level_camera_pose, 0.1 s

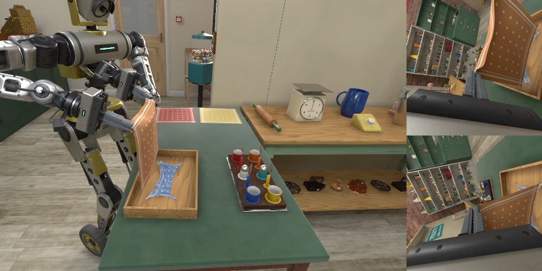R -192 262 541, 93 37 -2, -37 93 2, 1. L -189 262 780, 85 34 -39, -37 93 0, 2. Base. Camera 543, 2 46 89, 100 -4 0
R452565385593537498463593502001 L453566445585534461463593500002 B500500500

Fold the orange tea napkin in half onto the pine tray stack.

R451566385592538498462593501003 L452566445585534460463593501000
